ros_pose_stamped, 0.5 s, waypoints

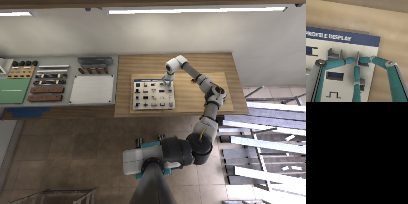R 597 -232 892, 1 -1 -100, -49 -87 0, 15, tips 0 -14 200, 12 7 199, -13 7 199. Base. Camera 34 -17 1975, 36 -5 -93, -14 -99 0
pose: {position: {x: 0.5971, y: -0.2316, z: 0.8917}, orientation: {x: 0.967, y: -0.253, z: 0.008, w: 0.001}}
gripper: {position: 0.0154}
thumb: {thumb_x: 0.0000, thumb_y: -0.0141, thumb_z: 0.1997}
index: {index_x: 0.0120, index_y: 0.0071, index_z: 0.1993}
middle: {middle_x: -0.0125, middle_y: 0.0071, middle_z: 0.1994}
base: {forward: 0.0000, left: 0.0000, turn_left: 0.000}

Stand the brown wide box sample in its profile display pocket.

pose: {position: {x: 0.5898, y: -0.2483, z: 0.9234}, orientation: {x: 0.969, y: -0.245, z: 0.008, w: 0.000}}
gripper: {position: 0.0231}
thumb: {thumb_x: 0.0000, thumb_y: -0.0196, thumb_z: 0.1997}
index: {index_x: 0.0170, index_y: 0.0096, index_z: 0.1993}
middle: {middle_x: -0.0170, middle_y: 0.0096, middle_z: 0.1994}
